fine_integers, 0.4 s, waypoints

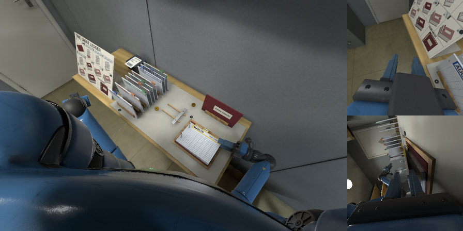R 386 -154 62, 20 97 -13, -5 -12 -99, 23. L 350 601 204, 47 67 -58, 70 -68 -21, 36. Base. Head 17 60. Camera 95 19 742, 48 14 -86, 29 -96 0
38552,-15409,6218,-16940,1982,-1354,2278,34961,60077,20368,-22573,-8166,-10201,3633,0,0,0,2905,10415

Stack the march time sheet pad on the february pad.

38364,-15864,6298,-16909,2132,-1481,3614,34960,60089,20357,-22574,-8168,-10201,3633,13,-20,-3,2899,10413
